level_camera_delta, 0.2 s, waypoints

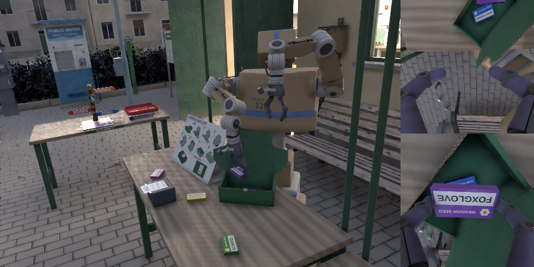R 127 621 1243, 12 99 6, -43 0 91, 84, tips 0 -54 146, 0 46 147. L 293 387 1244, -3 99 -10, -40 7 91, 59, tips 0 38 138, 0 -38 139. Base. Camera 800, -3 33 94, 100 8 0

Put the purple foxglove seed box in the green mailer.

R539523505499493500486t500512501i500483499 L501500500500500500499t500501500i500500500 B500500500
